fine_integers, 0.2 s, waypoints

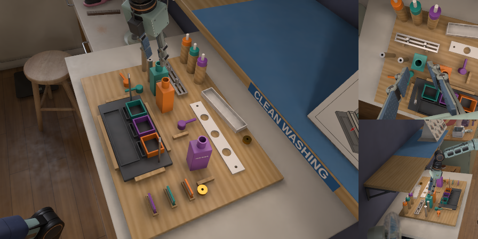R 665 81 178, 25 5 -97, 20 -98 0, 46. Base. Camera 250 -398 671, 48 41 -78, 72 -69 8
66524,8089,17846,-30707,-3119,-4029,4621,0,0,0

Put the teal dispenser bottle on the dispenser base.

66997,7929,16146,-30680,-3303,-4076,4624,29,-2,0
